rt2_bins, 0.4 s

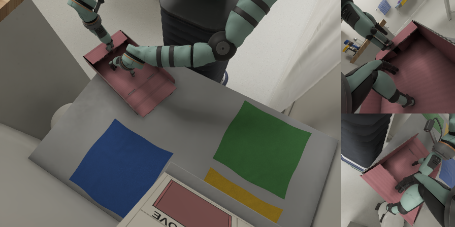R 350 -284 878, -13 -47 -87, 23 84 -49, 41, tips 13 13 104, 18 66 105, 3 66 105. L 401 -165 814, 1 -1 -100, -7 100 -1, 76, tips 14 3 104, 18 -86 105, 3 -85 105. Base. Camera 718 282 1598, -30 -21 -93, -51 86 -3

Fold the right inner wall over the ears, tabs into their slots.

0 128 125 123 142 125 128 123 128 128 128 128 128 128 128 128 128 128 128 128 128 128 128 25 128 128 128 128 128 128 128 128 128 128 128 128
